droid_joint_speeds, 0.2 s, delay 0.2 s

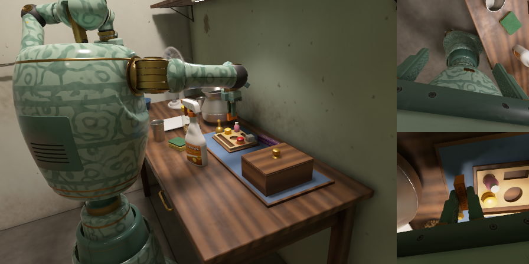R joints 85 45 -81 67 112 -101 97, 595 -365 105, 1 0 -100, -70 -71 0, 16. L joints 149 28 -103 119 163 -97 112, 341 79 389, 0 0 -100, 0 -100 0, 110. Torso joints 270. Base. Camera -656 -639 560, 86 32 -39, 31 -95 -9

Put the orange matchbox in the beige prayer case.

[0.02, 0.18, 0.07, 0.24, 0.09, -0.20, -0.57, 0.88, 0.00, 0.00, 0.00, 0.00, 0.00, 0.00, 0.00, 0.00, 0.000, 0.000, 0.000, 0.00]
